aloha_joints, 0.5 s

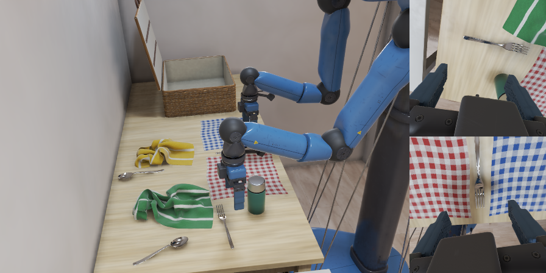R joints 12 -8 120 0 -112 -12, 366 -279 126, 0 0 -100, 0 -100 0, 94. L joints -3 23 91 0 -114 3, 558 191 179, 0 0 -100, 0 -100 0, 94. Torso joints 765. Base. Camera 778 1057 926, -14 -85 -52, -98 20 -6
[-0.050, 0.394, 1.588, 0.000, -1.982, 0.050, 1.00, 0.215, -0.143, 2.097, -0.001, -1.954, -0.215, 1.00, 0.765, 0.000, 0.000, 0.000]

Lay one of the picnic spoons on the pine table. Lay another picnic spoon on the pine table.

[-0.052, 0.391, 1.595, -0.001, -1.985, 0.052, 1.00, 0.220, -0.146, 2.100, 0.001, -1.953, -0.220, 1.00, 0.765, 0.073, 0.029, -0.010]
